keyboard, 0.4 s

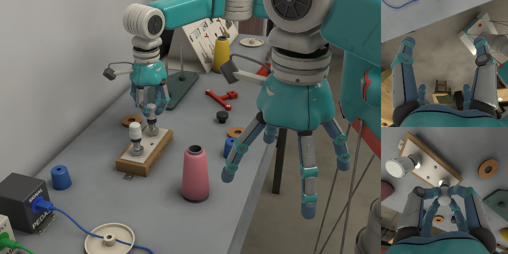R -102 492 885, 1 100 0, 44 0 90, 22, tips 0 -17 122, 17 0 122, 0 18 123, -18 0 123. L 113 315 413, 0 100 0, -13 0 99, 126, tips 0 73 123, 73 0 123, 0 -73 123, -73 0 123. Base. Camera 599, -1 52 85, 100 1 0

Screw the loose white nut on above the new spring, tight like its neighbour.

R> q46 z9 thumb 0 -7 1 index 8 0 2 middle 0 8 2 ring -8 0 2
